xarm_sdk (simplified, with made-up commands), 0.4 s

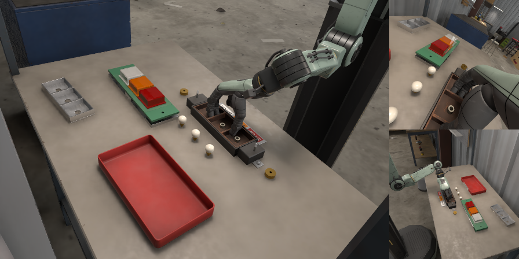R 452 -137 33, 13 -4 -99, -26 -97 0, 68, tips 19 12 149, 30 100 150, 8 99 150, -14 48 79. Base. Camera 1070 214 597, -61 -44 -65, -65 75 10
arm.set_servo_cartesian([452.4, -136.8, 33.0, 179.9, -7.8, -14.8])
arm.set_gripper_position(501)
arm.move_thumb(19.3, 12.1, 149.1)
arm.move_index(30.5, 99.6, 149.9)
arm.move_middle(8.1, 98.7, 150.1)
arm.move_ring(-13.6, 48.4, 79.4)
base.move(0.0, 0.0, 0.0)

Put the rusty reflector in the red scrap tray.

arm.set_servo_cartesian([452.8, -135.9, 34.4, 180.1, -7.8, -14.8])
arm.set_gripper_position(377)
arm.move_thumb(20.3, 34.1, 146.1)
arm.move_index(29.7, 88.6, 148.9)
arm.move_middle(8.2, 91.3, 148.4)
arm.move_ring(-13.6, 48.5, 73.8)
base.move(0.1, 0.0, 0.0)
